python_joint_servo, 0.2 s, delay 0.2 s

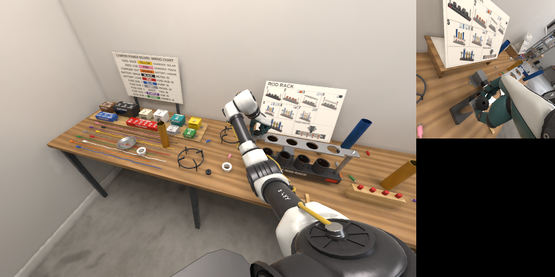R joints 42 26 65 -19 -107 81, 488 -547 254, 0 0 -100, -26 -97 0, 33, tips 17 22 125, 24 69 126, 6 70 125, -11 43 56, -22 42 51. Torso joints 454. Base. Head -28 42. Camera 68 -45 763, 65 -35 -67, -47 -88 0
arm.servo_j([0.734, 0.451, 1.132, -0.330, -1.867, 1.419])
arm.gripper.move(0.033)
arm.move_thumb(0.017, 0.022, 0.125)
arm.move_index(0.024, 0.069, 0.126)
arm.move_middle(0.006, 0.070, 0.125)
arm.move_ring(-0.011, 0.043, 0.056)
arm.move_little(-0.022, 0.042, 0.051)
torso.move(0.454)
base.move(0.000, 0.000, 0.000)
head.move(-0.487, 0.733)

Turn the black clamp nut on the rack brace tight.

arm.servo_j([0.423, 0.684, 1.554, 0.168, -1.572, 0.846])
arm.gripper.move(0.038)
arm.move_thumb(0.015, 0.020, 0.125)
arm.move_index(0.024, 0.073, 0.126)
arm.move_middle(0.006, 0.073, 0.125)
arm.move_ring(-0.010, 0.041, 0.063)
arm.move_little(-0.021, 0.040, 0.057)
